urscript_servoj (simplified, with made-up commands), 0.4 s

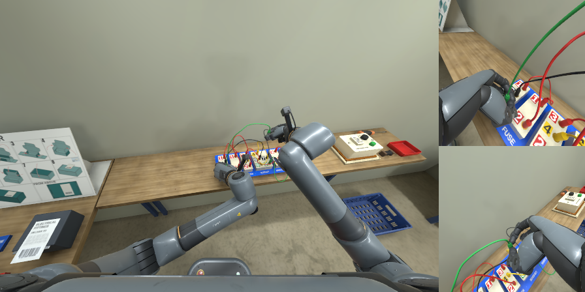R joints 6 35 -18 137 9 -85 106, 542 -192 231, 47 55 -69, 64 -75 -16, 0, tips 16 36 107, 25 57 109, 6 45 63, -14 43 56. L joints 15 3 -59 93 -35 -92 151, 515 -43 52, 63 -34 -70, -31 -93 17, 0, tips 18 -40 107, 24 -48 108, 6 -45 64, -14 -42 56. Torso joints 720. Base. Head 0 48. Camera 128 -1 623, 67 0 -74, 0 -100 0
right: servoj([0.1133, 0.6171, -0.3176, 2.3863, 0.1598, -1.4904, 1.8578])
right: rq_move(255)
right: set_thumb([0.016, 0.036, 0.107])
right: set_index([0.025, 0.057, 0.109])
right: set_middle([0.006, 0.045, 0.063])
right: set_ring([-0.014, 0.043, 0.056])
left: servoj([0.2555, 0.0540, -1.0287, 1.6202, -0.6039, -1.6104, 2.6341])
left: rq_move(255)
left: set_thumb([0.018, -0.040, 0.107])
left: set_index([0.024, -0.048, 0.108])
left: set_middle([0.006, -0.045, 0.064])
left: set_ring([-0.014, -0.042, 0.056])
set_torso([0.720])
set_base([0.000, 0.000, 0.0000])
set_head([-0.0015, 0.8361])

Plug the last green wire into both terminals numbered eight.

right: servoj([0.1133, 0.6172, -0.3182, 2.3886, 0.1591, -1.4924, 1.8584])
right: set_thumb([0.019, 0.049, 0.100])
right: set_index([0.024, 0.045, 0.102])
right: set_middle([0.006, 0.046, 0.063])
left: servoj([0.2674, 0.0590, -1.0293, 1.6513, -0.5940, -1.6370, 2.6205])
left: rq_move(248)
left: set_thumb([0.017, -0.030, 0.109])
left: set_index([0.025, -0.062, 0.109])
left: set_middle([0.006, -0.043, 0.072])
left: set_ring([-0.013, -0.041, 0.065])
set_base([0.000, 0.000, 0.0011])
